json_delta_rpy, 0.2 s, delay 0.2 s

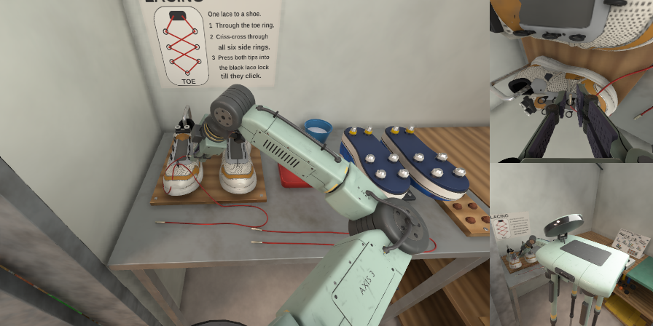R 746 -42 120, 52 31 -80, -85 16 -49, 17. Base. Head -17 41. Camera 236 -25 515, 72 -22 -66, -29 -96 0

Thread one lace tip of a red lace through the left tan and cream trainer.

{"arm": {"position": {"x": 3.5, "y": 3.2, "z": -5.9}, "rotation": {"roll": 0.4, "pitch": 0.2, "yaw": 0.2}, "grip": 0.00}}
